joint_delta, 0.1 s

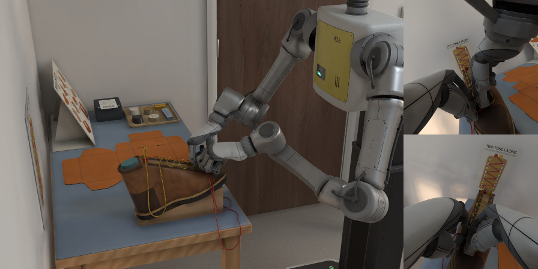R joints 24 19 -49 119 5 -82 70, 550 9 157, 4 36 -93, 100 0 4, 0, tips 19 45 123, 21 57 124, 7 47 72, -11 45 63. L joints 19 29 -60 119 -25 -66 84, 548 31 158, 41 -30 -86, -90 -3 -42, 0, tips 18 -43 123, 19 -60 124, 7 -48 71, -11 -46 63. Torso joints 832. Base. Camera 940 1406 935, -24 -88 -41, -96 27 -2

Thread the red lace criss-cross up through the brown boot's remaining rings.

R500499499498500502500501t502512494i501489495m500500498r500500498 L500500500500501500500501t499506500i499496500m500500501r500500501 B500500500
